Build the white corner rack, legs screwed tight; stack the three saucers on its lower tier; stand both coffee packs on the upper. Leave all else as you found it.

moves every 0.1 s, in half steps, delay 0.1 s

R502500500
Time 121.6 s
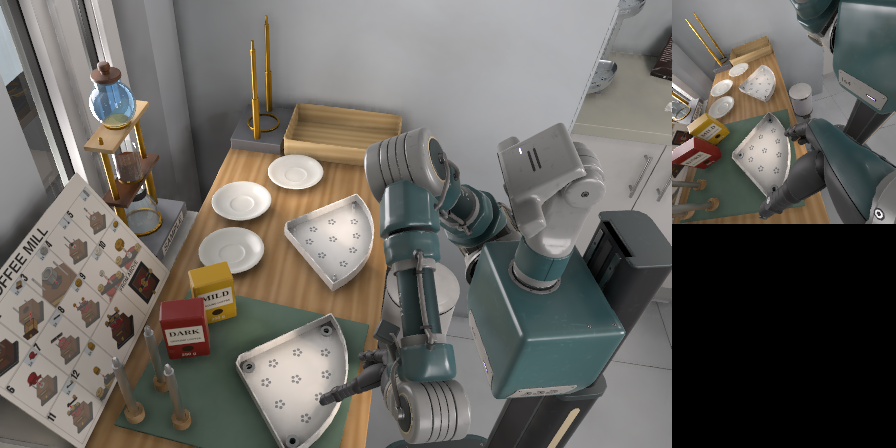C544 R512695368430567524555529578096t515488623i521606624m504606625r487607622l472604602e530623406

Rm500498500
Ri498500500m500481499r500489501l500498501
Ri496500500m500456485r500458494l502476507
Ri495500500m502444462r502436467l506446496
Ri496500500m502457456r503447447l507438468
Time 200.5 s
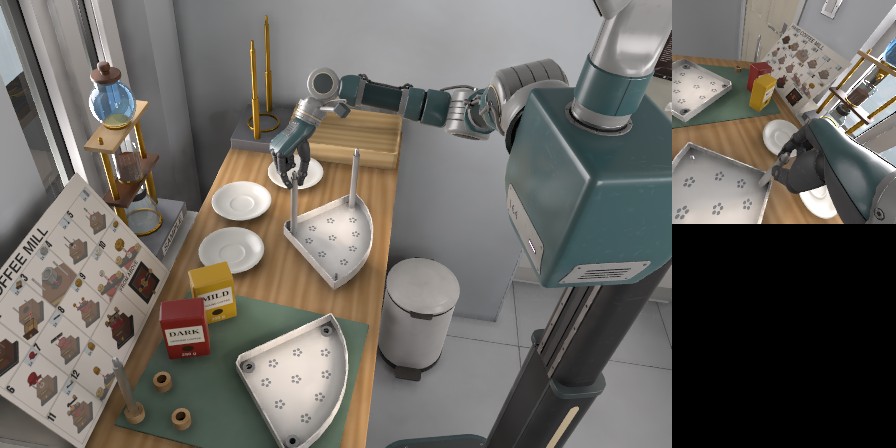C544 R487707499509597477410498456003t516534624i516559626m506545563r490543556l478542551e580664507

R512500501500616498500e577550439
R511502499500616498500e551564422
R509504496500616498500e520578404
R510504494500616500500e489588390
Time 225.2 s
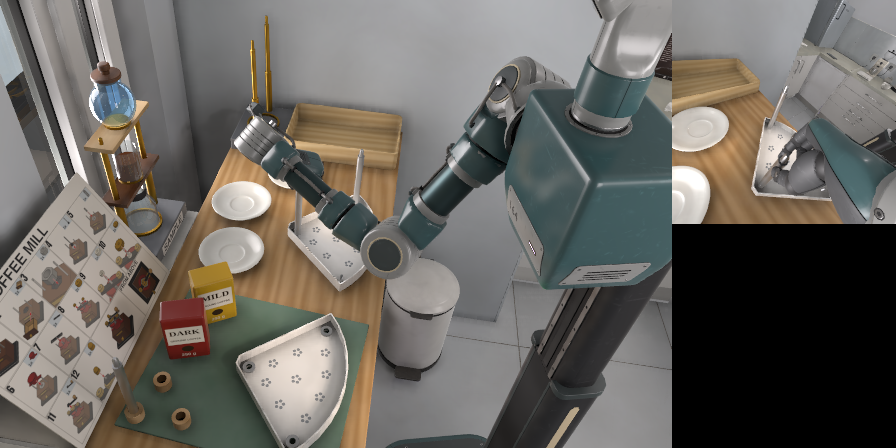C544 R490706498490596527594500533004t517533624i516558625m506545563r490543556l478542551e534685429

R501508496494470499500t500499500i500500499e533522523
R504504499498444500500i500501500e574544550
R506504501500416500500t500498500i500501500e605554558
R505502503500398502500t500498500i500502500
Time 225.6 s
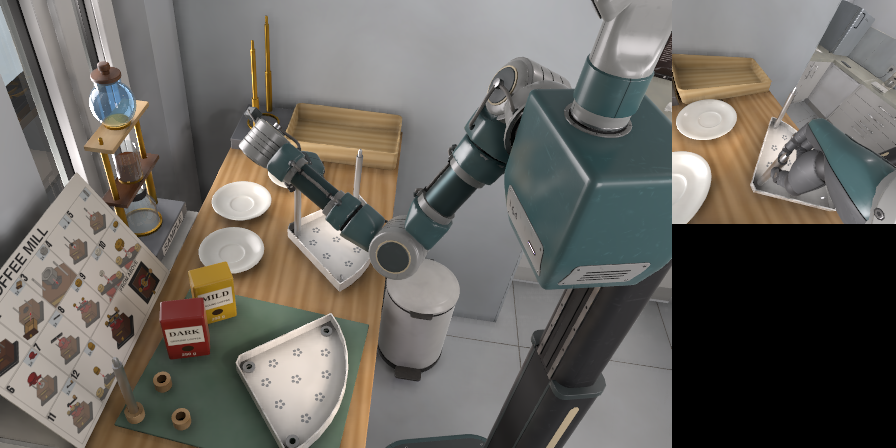C544 R489707497487597522586500551006t517531624i516559625m506545563r490543556l478542551e541689433

R505500503500390502500t500496500i500503500e621536545
R505496505500388502500e624524565
R502496509501388502500t499499500i499504500m500500502r500499502l500499501e636506621
R500496508501388502500m500499507r500498506l500500503e636484646
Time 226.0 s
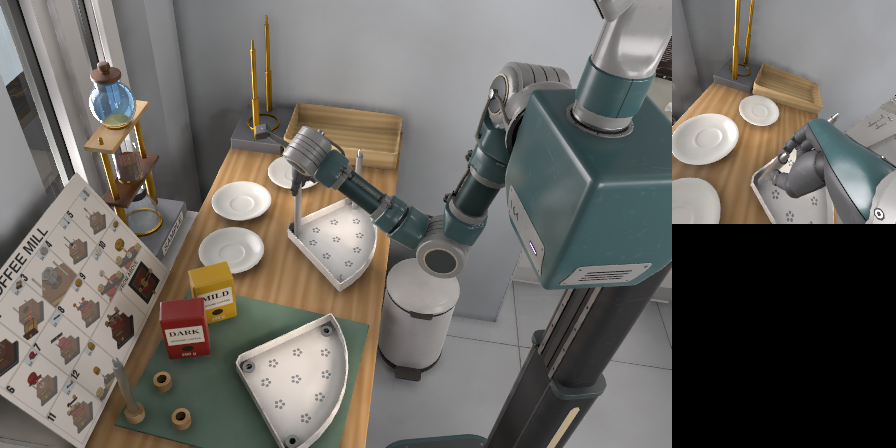C544 R489708497476597507530500595011t517528624i516562625m506545563r490543556l478542551e565697444

R500498506500386502500t498501500m500500506r500499504l500499504e622466638
R499496504498386501500i500501500m500500503r500497504l501497504
R497494503500388502500m500498504r500498504l501498505
R495492503499388504500m500498504
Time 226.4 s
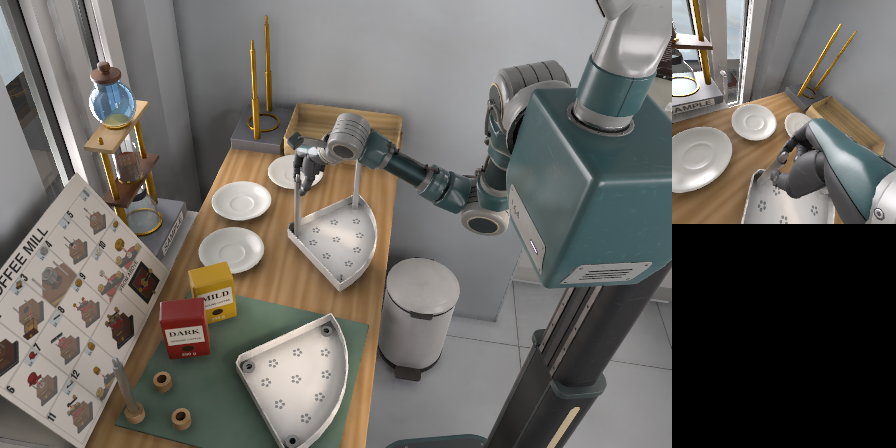C544 R489708498479597486446501584012t515528624i515566625m506544568r490540562l478539556e592689476

R495494505499388504500
R493494504499388504500m500500502r500501502l500500502
R493494504499388504500m500501502
R491494502500388502500e448428584
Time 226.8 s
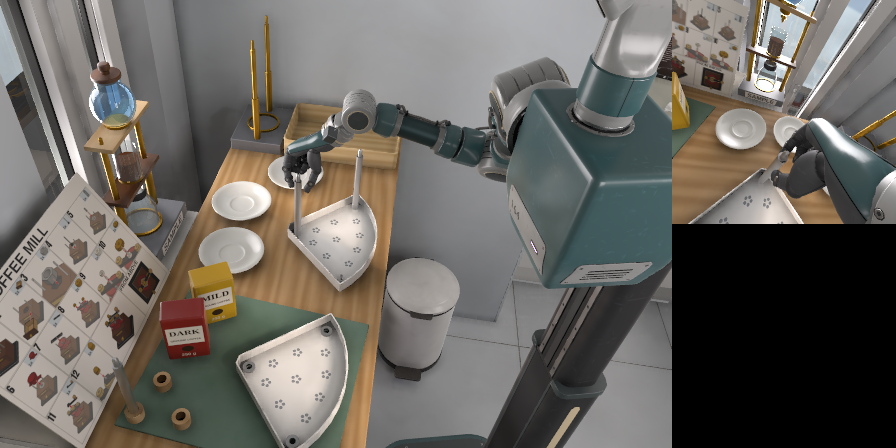C544 R489708498493597476405501531011t515528624i515566625m506542572r490540565l478539559e597676494

R492494500500388502500e421448560
R491494496498390501500m500501501l501500500
R493494496498404501500
R495496497500422502500
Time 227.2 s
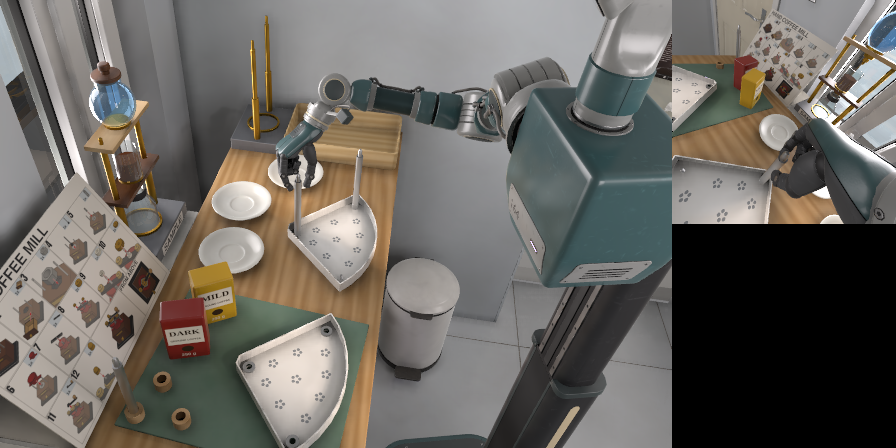C544 R489708498512597477411501455011t515528624i515566625m506543574r490540566l478539560e583664507

R500496498500454502500
R502496499500482502500
hold
hold
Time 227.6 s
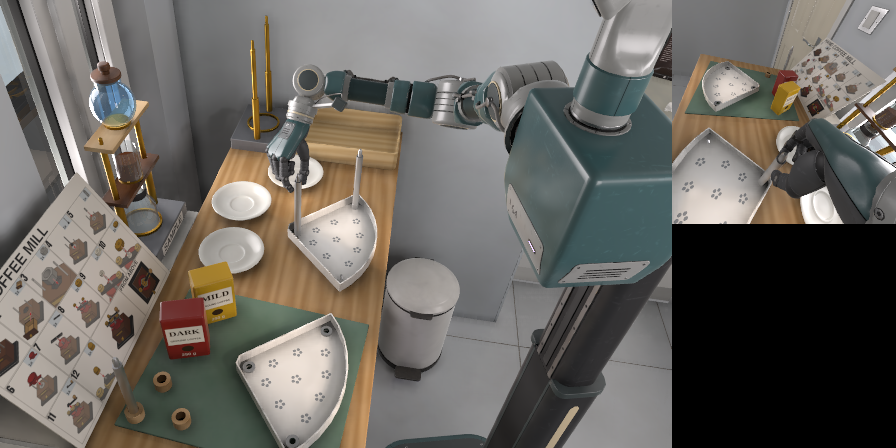C544 R488708498519597482433500426012t515528624i515566625m506543574r490540566l479539560e573660510

hold
R505500495t500505500i500496500
R510500494
Ri500496500
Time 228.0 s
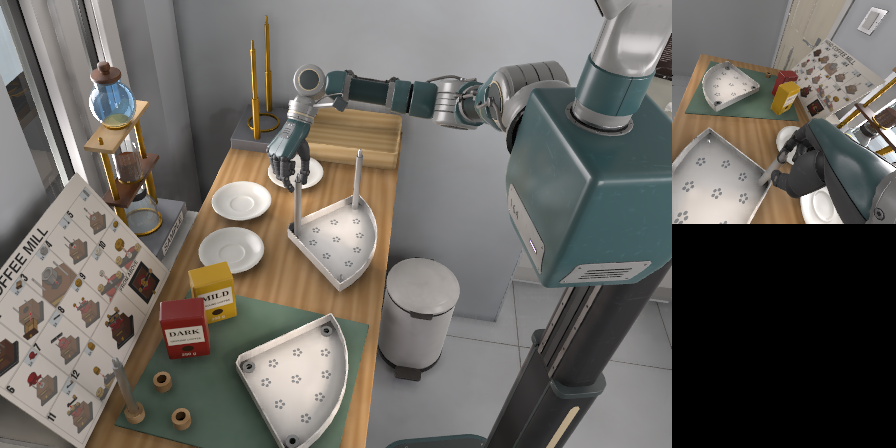C544 R489708498519597482432500426009t515530624i515564625m506543574r490540566l479539560e574661510

Rt500504500i501495500
Rt500504500i500499500
Rt500504500i500500499
Rt500502499i500495499
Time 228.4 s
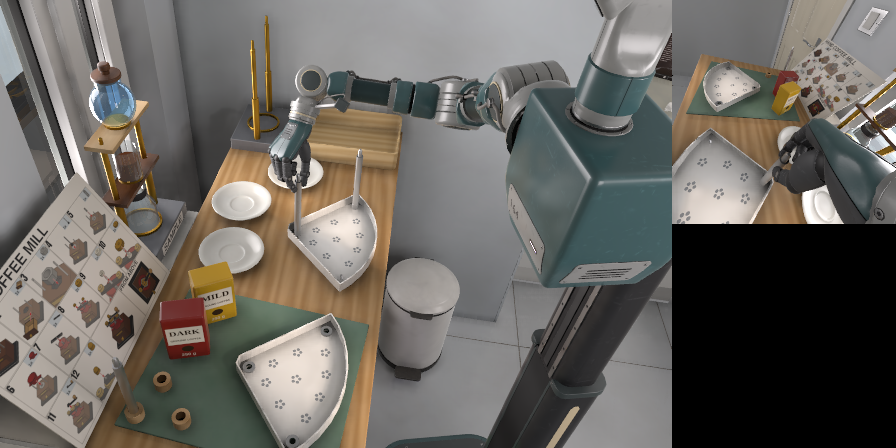C544 R489708498519597482432499426004t515534625i516562626m506543574r490540566l479539560e574661510

Rt500507497i501489497m500500498r500500498l500500498
Rt501513495i503483495m500500497r500500497
R503498497500502500500t501514495i503483494m500500497l501500497
R502498500500520500500m500500497r500500497
R501498502500544500500t501514495m500500497r500500497l501501497
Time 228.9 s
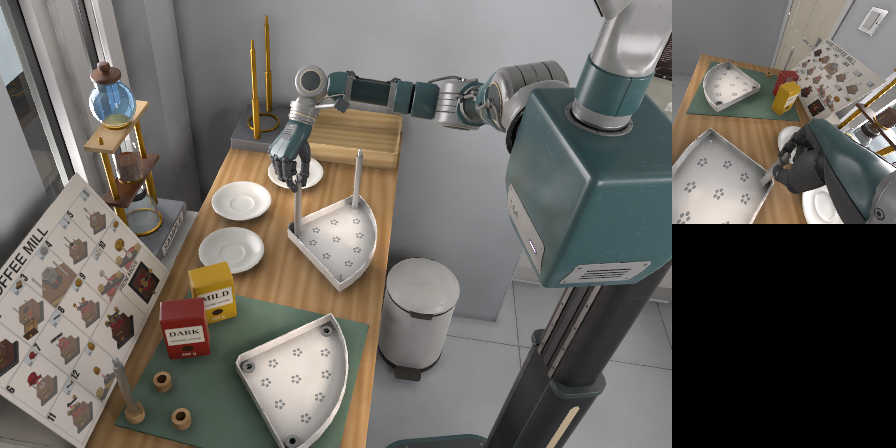C544 R489708497519597482432500427002t515535624i516560625m506544572r490540563l479539558e574661510

R503498505500576500500m500500497
R503500505500600498500m500500497r500500497l500500498
R505500505500612498500m500500497r500501497l500500498e588534461
R506500501500614500500
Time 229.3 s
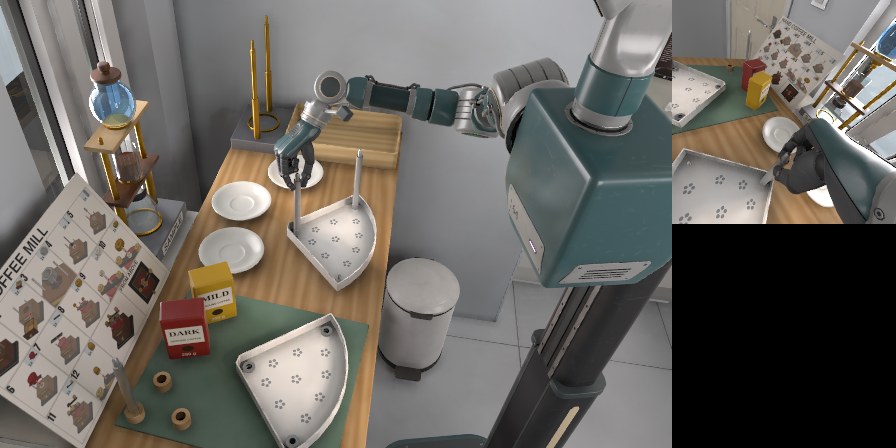C544 R489708498509596475406500465002t515535624i516560625m507544568r490540560l479540555e587664507

R506500500500614500500m500500497r500501498l500501498e553564429
R507502498500614498500
R507502496500616498500t502514496m500500497r500501498l500501498e492590395
R507502496500616498500
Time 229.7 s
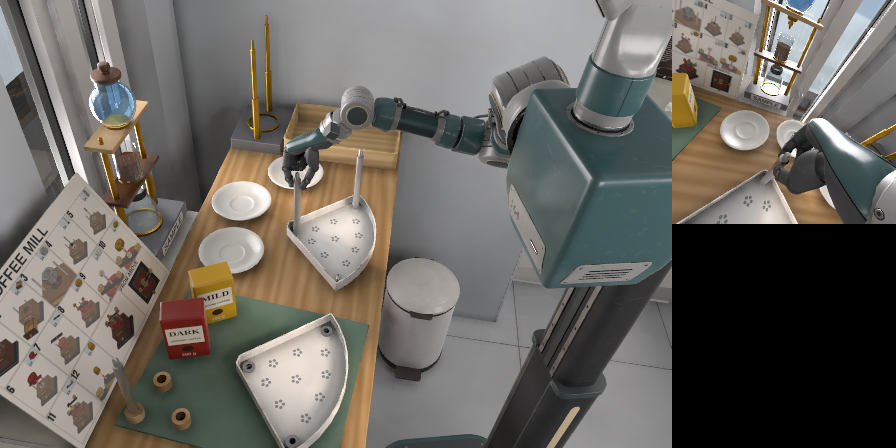C544 R488708498487596477414500550002t515535624i516560625m507544565r490541558l479541552e597681488

R508504494500614498500
R506504493501614496500t502514495m500501499r499501499l500501499
R506506491501614496500
R504506491499614496500
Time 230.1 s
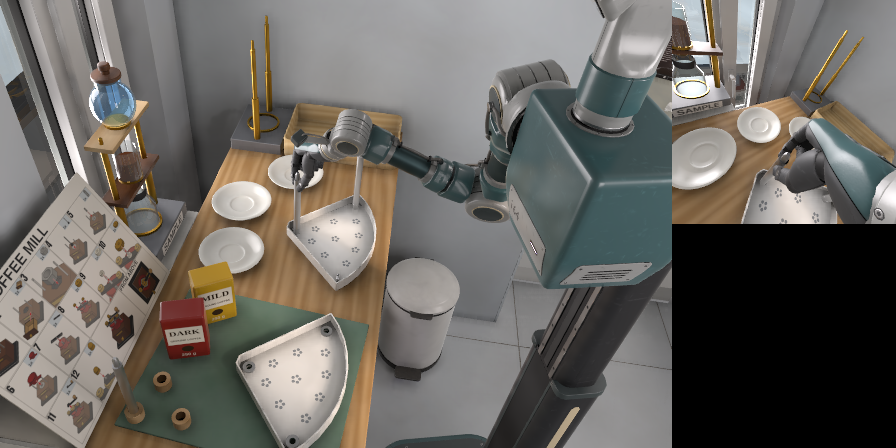C544 R488707498474596493475500597002t516535624i516560625m507544563r490542556l478542551e582694466

R505506489499614496500e378514421
R505506489499614496500e375498433
R505504489499614496500e363484405
R505504487499612496500e349466371
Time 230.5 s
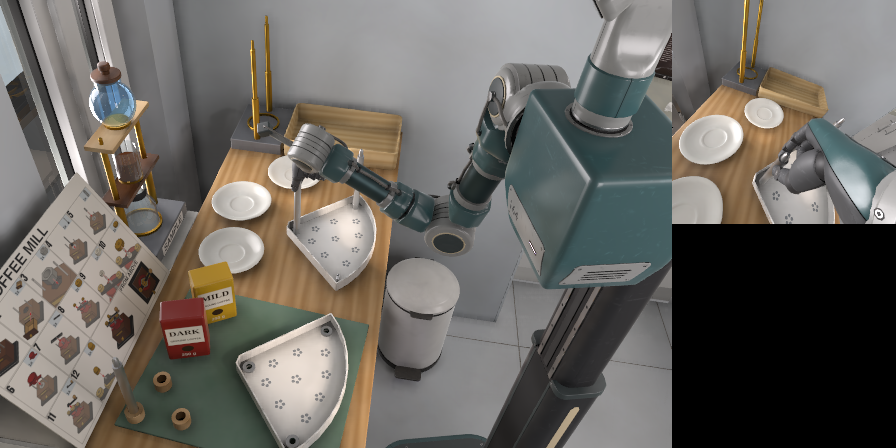C544 R488707498475596511543501590003t517535624i516560625m507545563r490542556l478542551e564696454

R504506483497598495500e358448375
R504508483497578495500e384442413
R504504493499546496500e430458457
hold
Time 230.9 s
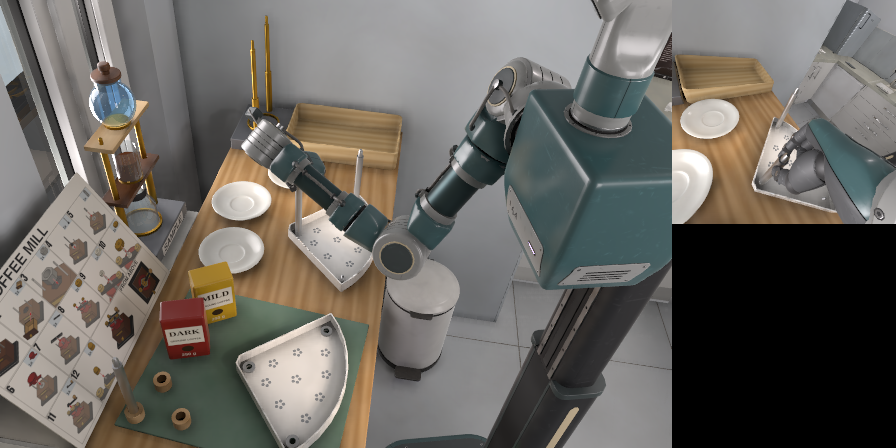C544 R489707497488596524591501542003t517534624i516559625m507545562r490542556l478542551e538688431

hold
R505504497498500500500t499516495i502487496r500501500
hold
Rt499514496i501490497m500500501
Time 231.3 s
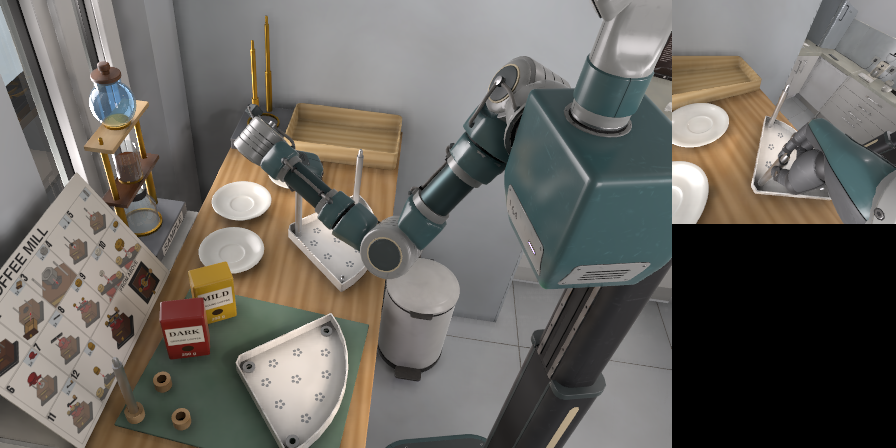C544 R489707497490596525594501534003t517533624i517559625m507545562r490543556l478542551e534685429

Rt498502500i500505501m499497511r500499502l501499501
Rt498485502i500526503m498506540r500493523l503494512
Rt498467501i500538501m497539558r498515557l503498539
Rt499463500i504538498m497556551r497551564l497528555
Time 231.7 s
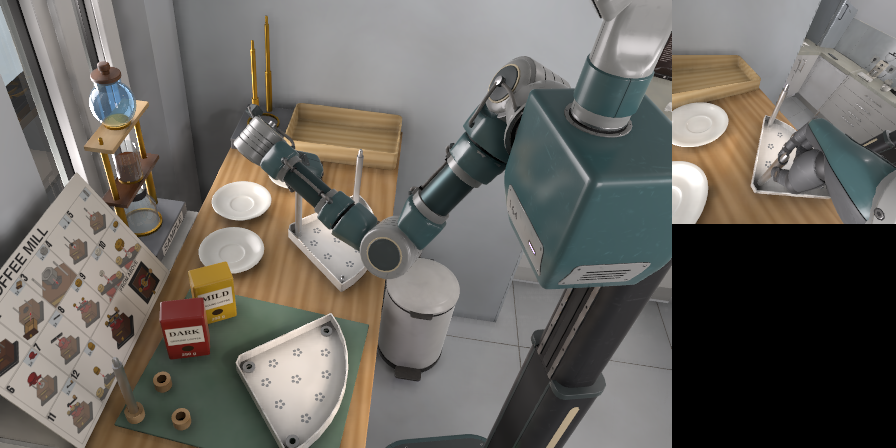C544 R490707497491597524594500534007t516531625i516565627m506541576r490540560l479540553e534685428

Rt500470498i505521497m499552525r497564544l489561542
Rt500483497i504512497r499549513l490564515
Rt500491497m501515499r501519499
Rr500512497l501514495
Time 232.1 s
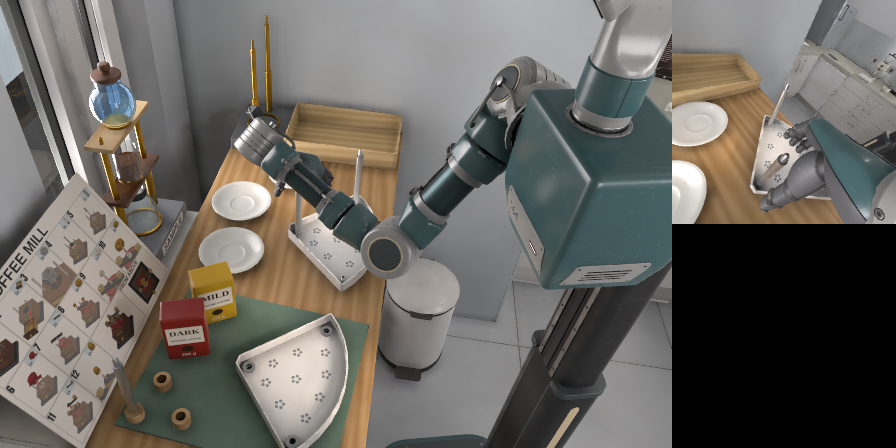C544 R490708497491597524594500535095t515491624i521603625m504599626r487598624l471595606e534685429

Rr500508498
Rt500499500i500501500l501502499
Rl500502499
hold
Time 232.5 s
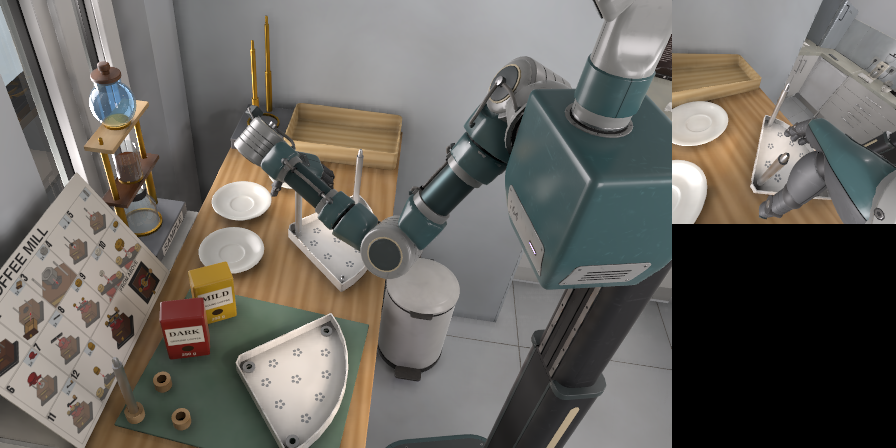C544 R490708497491597524594500535096t515488623i521606624m504606625r487606621l472603603e534685429

hold
R505498497504488507500t500502501i500498501m500498500r500497500l500498501e524514504
R506500500509476513500t500507501i500492501m500492500r500492500l500494503e553530509
R511500499512466518500t500512501i500489501m500488500r500488500l500492504e577542522
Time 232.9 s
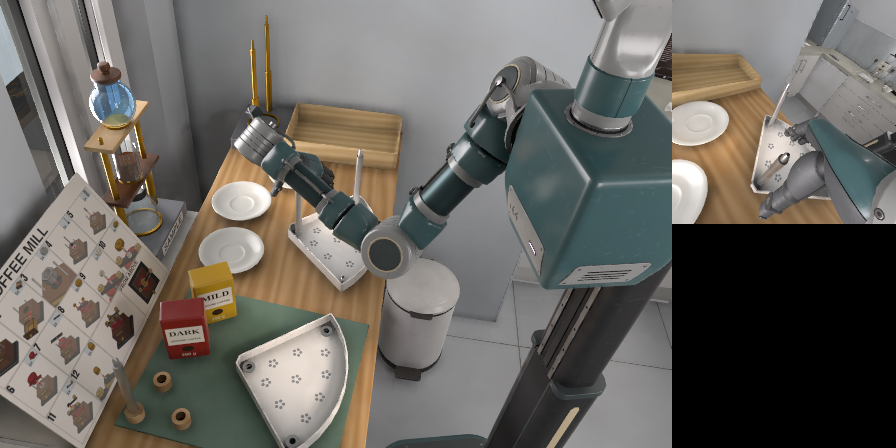C544 R489708497489596524593501537096t515488623i521606624m504606625r487606621l472604603e536686429

R508500500512462519500t500514501i500488500m500488500r500488500e586542534
R506500500511460521500i500488500m500488500r500488500l501495502e594538545
R506502501511462521500i500488500m500488500r500488500l501493503e594530551
R506502500511462521500i500487500m500488500r500488500l500488503
